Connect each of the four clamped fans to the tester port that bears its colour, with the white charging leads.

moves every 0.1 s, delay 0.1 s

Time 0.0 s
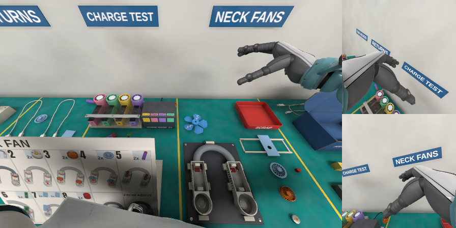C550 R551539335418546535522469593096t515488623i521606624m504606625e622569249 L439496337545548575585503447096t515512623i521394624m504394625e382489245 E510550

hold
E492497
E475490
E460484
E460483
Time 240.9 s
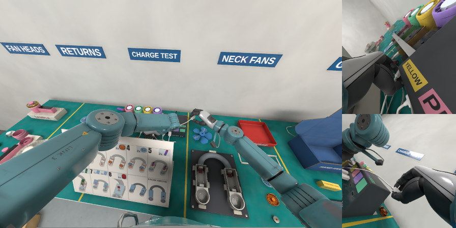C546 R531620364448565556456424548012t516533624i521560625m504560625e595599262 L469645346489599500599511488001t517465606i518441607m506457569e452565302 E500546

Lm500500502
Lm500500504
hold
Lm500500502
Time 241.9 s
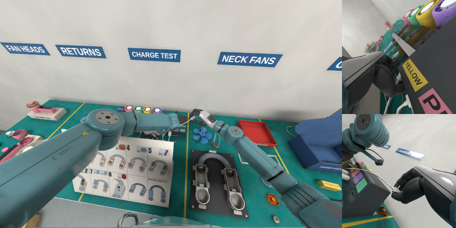C546 R531620364448565556456424548012t516533624i521560625m504560625e595599262 L469645346489599501599511488011t517471606i518435608m506456574e454562303 E500546

Le512485502
Le513486502
L500500500e514486501
Le514487499
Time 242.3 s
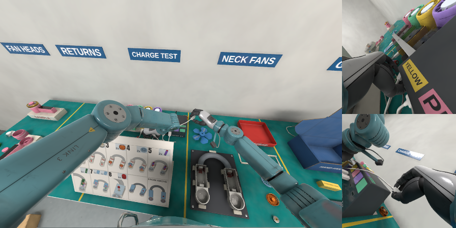C546 R531620364448565556456424548012t516533624i521560625m504560625e595599262 L469645346489599501599511488011t517471606i518435608m506456574e459556303 E500546

hold
hold
hold
hold
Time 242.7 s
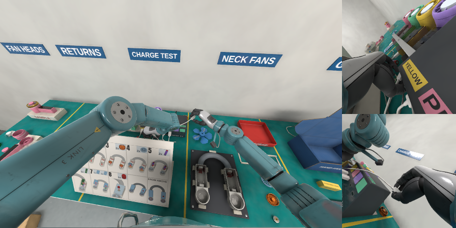C546 R531620364448565556456424548012t516533624i521560625m504560625e595599262 L469645346489599501599511488011t517471606i518435608m506456574e461554303 E500546

L500499500499500497500t500502500i500499500
L500498499499500493500t499504500i499496500
L500496499499500489500
L501495499498500486500e469486509
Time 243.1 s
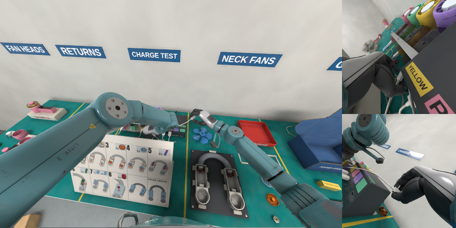C546 R531620364448565556456424548012t516533624i521560625m504560625e595599262 L470644345500600499599499488016t517475606i517431608m506456574e456550305 E500546

L502494499497500483500t500501500e461490508
L502495499497500482500e458493505
L502495499498500483500e460497502
L502496499498500484500e464501500
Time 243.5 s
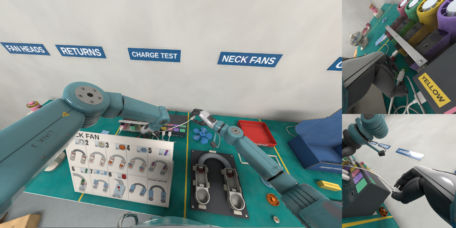C546 R531620364448565556456424548012t516533624i521560625m504560625e595599262 L472642345522597496597477489017t517475606i517431608m506456574e440547307 E500546

L501496500499500488500e473503499
L501497500499500492500e482503498
hold
hold
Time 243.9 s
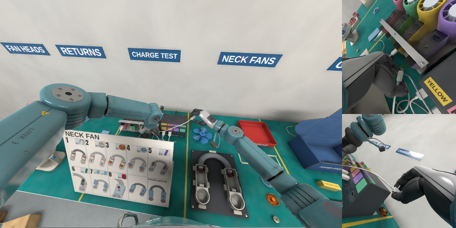C546 R531620364448565556456424548012t516533624i521560625m504560625e595599262 L473641345535594495593465489017t517475606i517431608m506456574e432548307 E500546

hold
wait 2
L499500500
L499501500
hold
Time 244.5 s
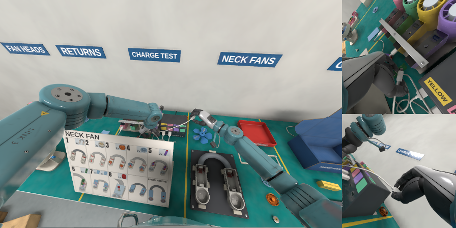C546 R531621364448565556456424548012t516533624i521560625m504560625e595599262 L473641345535594495593465489017t517475606i517431608m506456574e432548307 E500546

hold
hold
L500499500t500506500i500495500
L500498500t499511503i499489502e496503499
L500497500t498514509i499487508e494505499
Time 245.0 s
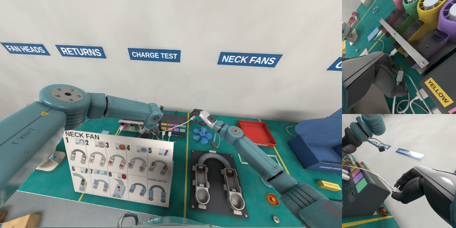C546 R531621364448565556456424548012t516533624i521560625m504560625e595599262 L472641345535594495593465489021t517478606i517428608m506456574e431549307 E500546

L500498499e495504499
L500497500i499494506
hold
L500497500
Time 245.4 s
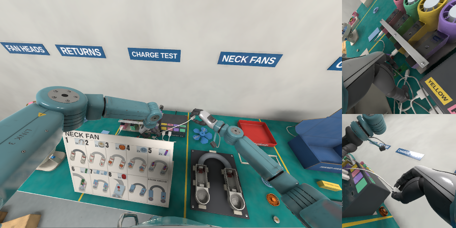C546 R531620364449565556456424548012t516533624i521560625m504560625e595599262 L472640345535594495593465489039t515490615i515416616m506456574e430549306 E500546

Lt500501500
L500497500
L499496500
L499489501
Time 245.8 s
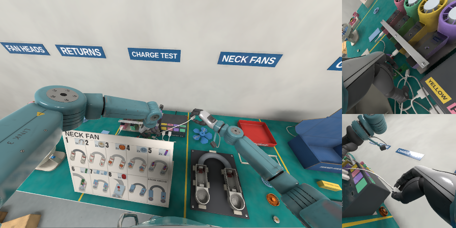C546 R531620364448565556456424548012t516533624i521560625m504560625e595599262 L472639344535594495593465489040t515491615i515415617m506456574e429548306 E500546

L498481501
L497471500
L495464501501500500500
L493459503504500499500
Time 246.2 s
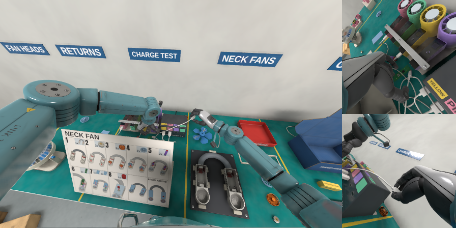C546 R531620364448565556456424548012t516533624i521560625m504560625e595599262 L471627345535594496593465489040t515491615i515415617m506456574e425541306 E500546

L490458504506500499500e482470496
L489458505507500499500
L490460505506500499500
L492469504505500499500
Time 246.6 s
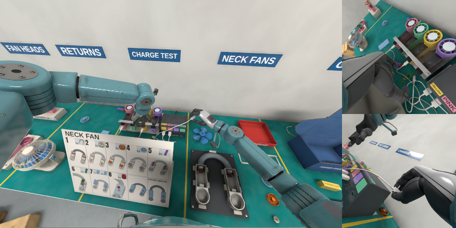C546 R531620364448565556456424548012t516533624i521560625m504560625e595599262 L467611347536593504593465486040t515491615i515415617m506456574e417530304 E500546

L495479502503500500500
L497490501502500500500
hold
hold
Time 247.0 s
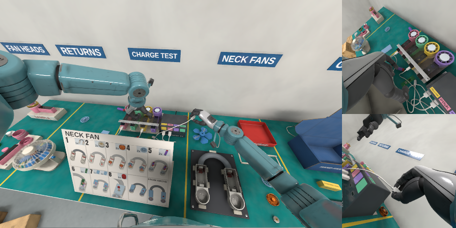C546 R531620364448565556456424548012t516533624i521560625m504560625e595599262 L465603348536593508592465484040t515491615i515415617m506456574e414527303 E500546

hold
L500500500t501502502i500497502m500500504
Rt502516495 Lt502508507i502490507m499498521
Lt501515508i504487508m498478542
Lt495517506i505486506m498445546
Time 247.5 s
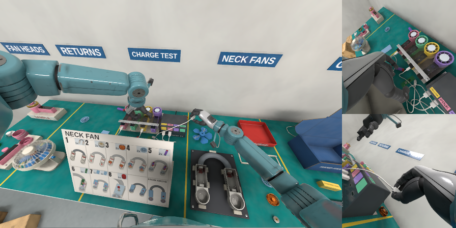C546 R531620364448565556456424548012t516533624i521560625m504560625e595599262 L465604348536593508592465484048t516496620i516408622m506457586e414527303 E500546

Lt500512502i504492502m499446531
Lt500507499i503493499m500457510
Lm500480500
hold
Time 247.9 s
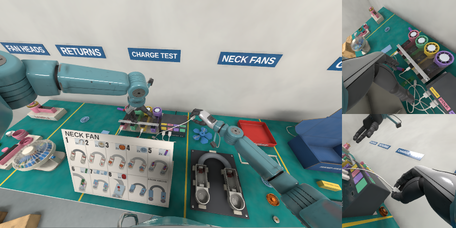C546 R531620364448565556456424548012t516533624i521560625m504560625e595599262 L465603348536593508592465484096t515511623i521396625m504400626e414527303 E500546

Lt500501500i500499500
hold
hold
hold
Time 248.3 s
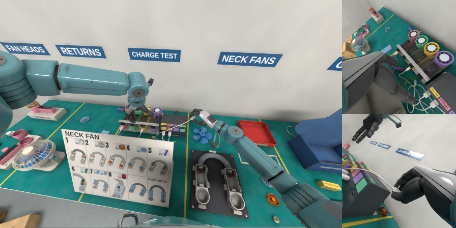C546 R531620364448565556456424548012t516533624i521560625m504560625e595599262 L465604348536593508592465484096t515512623i521394624m504394625e414527303 E500546

R499493499501497499500 L499498501500503500500t500494502i500502501m500502500
R497485498503494498500 L498496502501506501500t500488501i500507501m500507500
R495475496506491496500 L497494503503511501500t500485501i500511501m500512500
R494467495508489494500 L496493503504514502500t500488500i500513500m500512500
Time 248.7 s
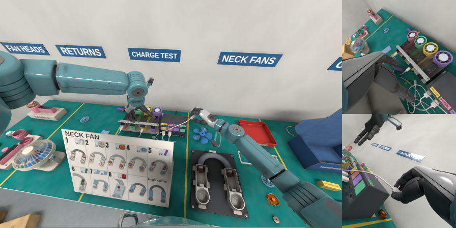C546 R530616363447564555452423543012t516533624i521560625m504560625e598596264 L465602348536593507591466478091t515504625i521399625m504398625e413526302 E500546

R493460496508487494500 L496491504505516502500t500490500i500512500m500512500e492490495
R492458496508485493500 L495490504505518502500t500488500i500512500m500512500
R491456498509485493500e512476521 L495490504505518502500t500487500i500513500m500512500
R490455499510486493500e509476523 L495491504505518502500t500488500i500512500m500512500
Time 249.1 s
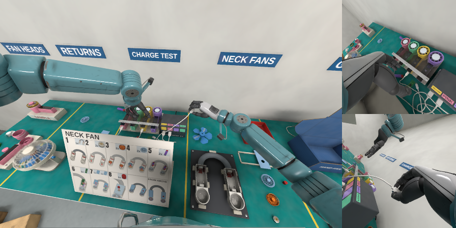C546 R526597362442563552437425519012t516533624i521560625m504560625e604587272 L462598350535594504583472451057t515488625i521417625m504415625e408522299 E500546

R490453501510487493500 L495491505506518503500t500490500i500512500m500512500
R491453501510487492500 L495490505506517503500t500491500i500512500m500512500
R492453500510488492500 L496490504506517504500t500501500i500501500m500501500
R492454499510489493500 L496490504506517505500t500494498i500505499m500502499
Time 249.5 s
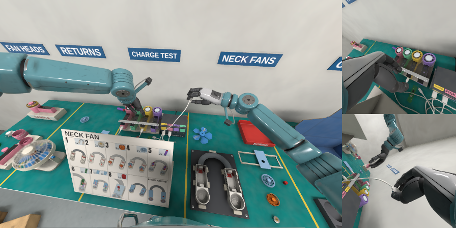C546 R522577362439562550427432496012t516533624i521560625m504560625e605577281 L460594352531595504568481429034t515478625i521430625m504428625e403520296 E500546

R491455495511490493500e500475518 L496490504506517505500t500497500i500503500m500504500
R489455492511491493500 L496490504506517505500t500496499m500503499
R487455490511493494500 L495490504507516506500t501492498i500506499m500504499e493492493
R485457489511493494500 L495491504507516506500t500499500i500501500m500502500
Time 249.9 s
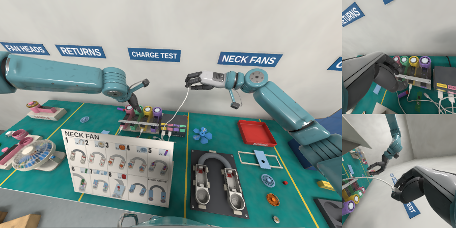C546 R518560359439560552423441477012t516533624i521560625m504560625e604567288 L459590354525597505552491415029t515475624i521432625m504430625e400518293 E500546

R484458489511494494500 L496491504507516507500t500496499i500503499
R485461490511495495500 L496492503507514507500t499503502i500497501m500500501
R491475493507496497500 L498494502504508504500t500499500i500501500m500501500
R497490498 L500497500501503501500t500493499i500505499m500503499
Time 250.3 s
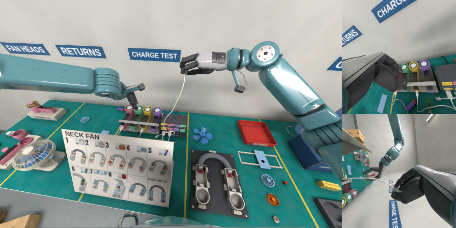C546 R512543355439556556421452462012t516533624i521560625m504560625e602559293 L456587355517598511533505406025t515473624i521434625m504432625e397517291 E500546

Lt500501500i500499500m500501500
L500500500500500500500
hold
Rt500516495
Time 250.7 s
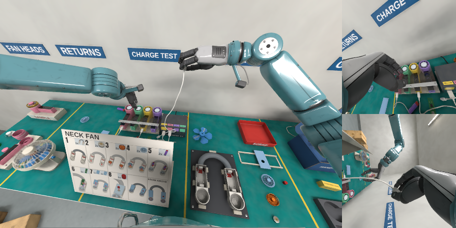C546 R512542355439556556421452461012t516533624i521560625m504560625e602559294 L456586355517598511531505405024t515472624i521433625m504433625e397517290 E500546

hold
hold
hold
hold
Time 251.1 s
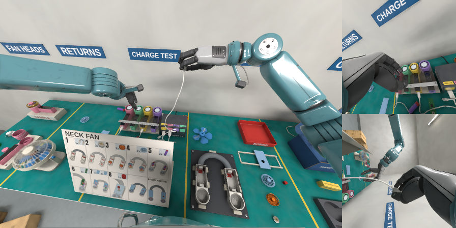C546 R512542355439556556421452461012t515533624i521560625m504560625e602559294 L456586355517598511531505405026t515474624i521433625m504433625e397517290 E500546

hold
R493483495505498497500 L500498501502502502500
R485465490510496495500e493475512 L500496501503505504500
R480456488512496494500e491468514 L499494501505508506500
R480457488512497494500 L498492502507511507500
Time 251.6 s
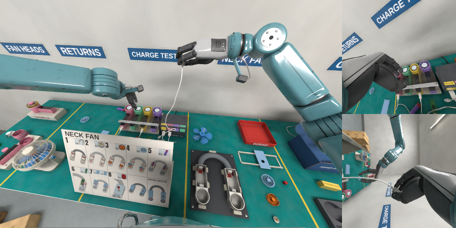C546 R507530352439553559421461453012t515533624i521560625m504560625e599551298 L456585356512598514525510404026t515474624i521433625m504433625e396516290 E500546

R481457488513498495500 L499490502508512509500
R481456488514500495500 L499489502508513510500
R480455487514502495500 L499489502508513510500
R480454487515503495500 L499489502509513510500
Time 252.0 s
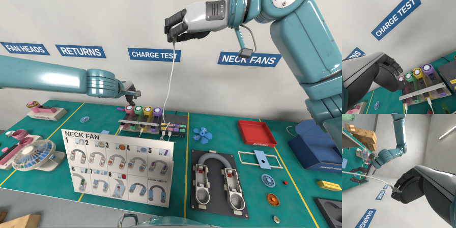C546 R499511347443545569418478447012t515533624i521560625m504560625e593537302 L455580357502597524504524403026t515474624i521433625m504433625e395514288 E500546

R480454488515505495500e487458503 L498489502509513511500e493501495
R481454489515507495500 L498490502508512511500e492503495
R483453490515509495500 L498490502509512511500e495502496
R485454491514511495500 L499490502509512511500
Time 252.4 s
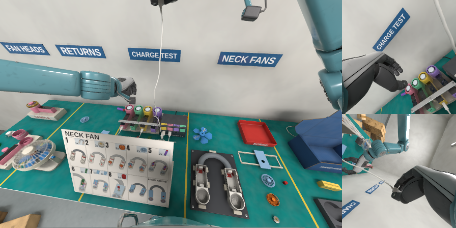C546 R492494343452534581413494451012t515533624i521560625m504560625e587519302 L454576358493594535485533407026t515474624i521433625m504433625e392515286 E500546

R487456493514512496500 L499490502509511512500e495501496
R489458495513512497500 L499491502509511512500e493506496
R491461497512512498500 L499491502509511512500e494505496
R494464499510512498500 L498491502509510512500
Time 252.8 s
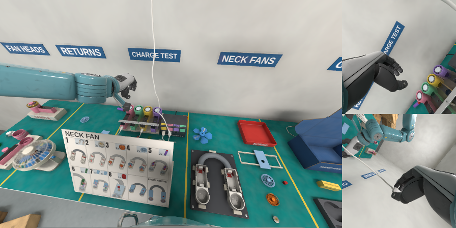C546 R487474341468519593406507467012t515533624i521560625m504560625e579503298 L453572360484586549463540416026t515474624i521433625m504433625e390516284 E500546

R498467501509511499500 L498490502509510512500
R501471502508510500500 L499491502509510513500e494504496
R504475503507510501500 L499491502510509513500e492508496
R507477504506510501500t502517494i499491497 L498491502510509513500e494506496
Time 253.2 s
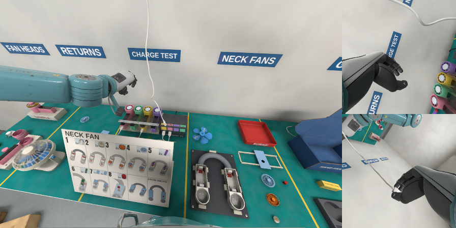C546 R487460342484507598402511483012t515533624i521560625m504560625e574494294 L453567361477575562443542429026t515474624i521433625m504433625e387517282 E500546

R510477505505510502500 L498491502510509513500e496502496
R512477505505509502500 L498491502510508513500e495503496
R514478505505509501500 L498492502510508513500e494508496
R515478505505509501500 L498492502510508514500
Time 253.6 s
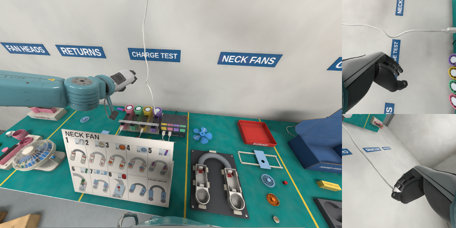C546 R493449344500499600400510500012t516533624i521560625m504560625e572489290 L451562363472557577426538445026t515474624i521433625m504433625e385519280 E500546

R515477504506510501500 L498492502510508514500
R517477504506510502500 L498491502510507513500
R518477504505509502500 L498492502510507513500
R519477504505509501500 L498492503511507514500e494509496
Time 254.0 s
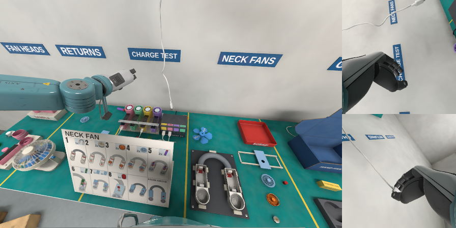C546 R501439346514491599401507514012t516533624i521560625m504560625e571485287 L451558364471539587413528459026t515474624i521433625m504433625e383520279 E500546

R519478503505510501500 L497492503511506514500
R518478503505509501500 L496493503511505514500
R518482504505508501500 L497493503511506514500
R519486504504506501500 L498493503510506514500
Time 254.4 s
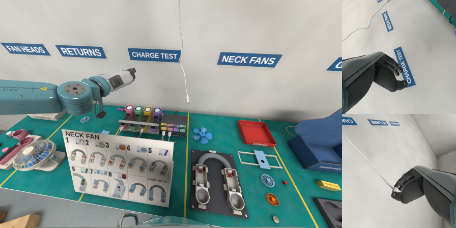C546 R508431347525485596404504526012t516533624i521560625m504560625e570482284 L450555365472521594406517469026t515474624i521433625m504433625e381523277 E500546

R518493504 L498493502510505513500e494508495
R517497504t500516495m501494498 L498493502509504511500e495509496
R515500504 L498495502507503508500
R513500503 L498496502505502506500
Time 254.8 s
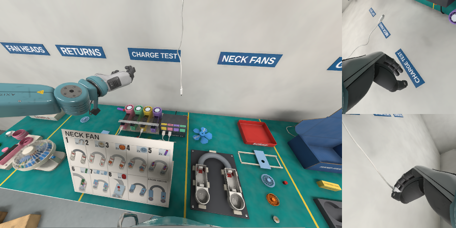C546 R516428349529483594405503530012t516533624i521560625m504560625e574482284 L449551366477504597403503477026t515474624i521433625m504433625e379525275 E500546

R512500503
R510500503
R508500502
R507500502500501500500
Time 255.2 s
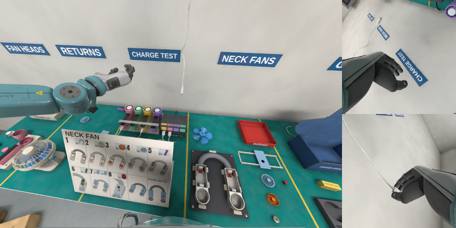C546 R521428350529483594405503530012t516533624i521560625m505560626e577484284 L448550367478500598402500478026t515474624i521433625m504433625e379525275 E500546

R505500501
R504500501
hold
R502500500
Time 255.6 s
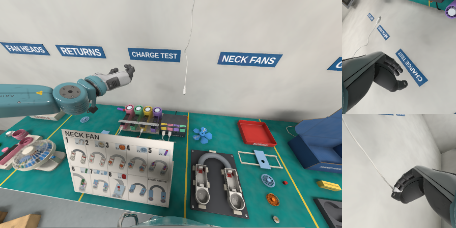C546 R523428351530483594405503531012t516533624i521560625m505560626e578484284 L448550367478500598402500478026t515474624i521433625m504433625e379525275 E500546

R501500500
hold
hold
hold
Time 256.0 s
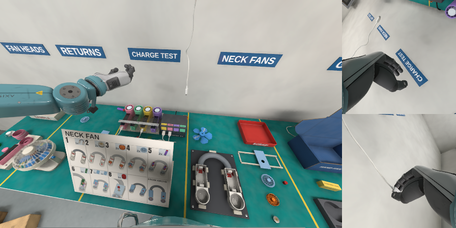C546 R523428351530483594405503531012t516533624i521560625m505560626e578484284 L448550367478500598402500478026t515474624i521433625m504433625e379525275 E500546

hold
hold
hold
hold
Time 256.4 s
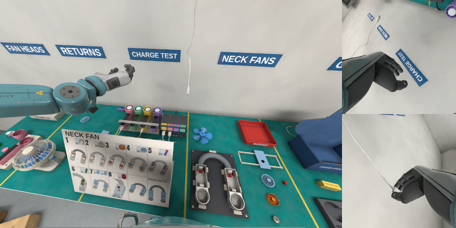C546 R523428351530483594405503531012t516533624i521560625m505560626e578484284 L448550367478500598402500478026t515474624i521433625m504433625e379525275 E500546

hold
hold
hold
hold
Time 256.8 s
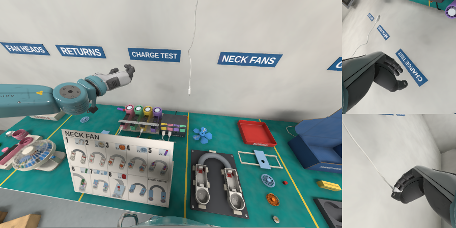C546 R523428351530483594405503531012t516533624i521560625m505560626e578484284 L448550367478500598402500478026t515474624i521433625m504433625e379525275 E500546

hold
hold
hold
hold
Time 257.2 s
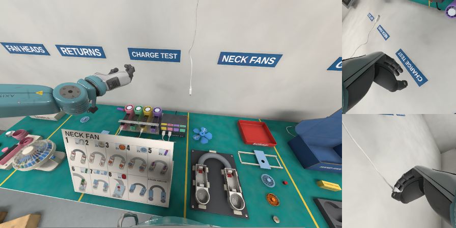C546 R523428351530483594405503531012t516533624i521560625m505560626e578484284 L448550367478500598402500478026t515474624i521433625m504433625e379525275 E500546

hold
hold
hold
Rt502516495m500493497
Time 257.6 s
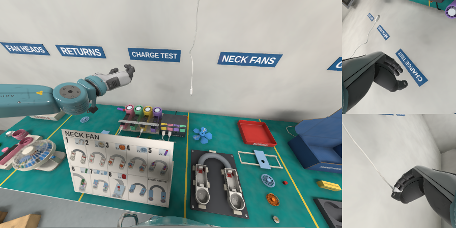C546 R523428351530483594405503531012t516533624i521560625m505560626e578484284 L448550367478500598402500478026t515474624i521433625m504433625e379525275 E500546

hold
hold
hold
hold
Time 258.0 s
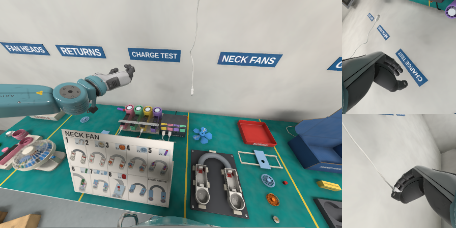C546 R523428351530483594405503531012t516533624i521560625m505560625e578484284 L448550367478500598402500478026t515474624i521433625m504433625e379525275 E500546

hold
hold
hold
hold
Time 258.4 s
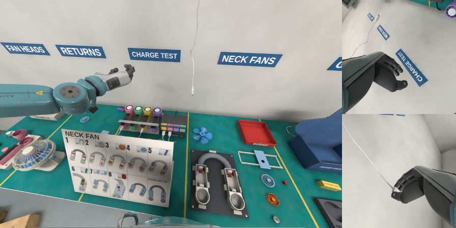C546 R523428351530483594405503531012t516533624i521560625m505560625e578484284 L448550367478500598402500478026t515474624i521433625m504433625e379525275 E500546

hold
hold
hold
hold
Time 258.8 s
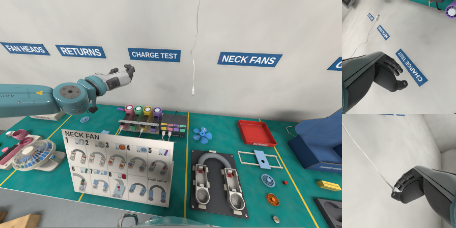C546 R523428351530483594405503531012t516533624i521560625m505560625e578484284 L448550367478500598402500478026t515474624i521433625m504433625e379525275 E500546

hold
R500500500500499500500
R501500500500498501500
R503499501500497503500
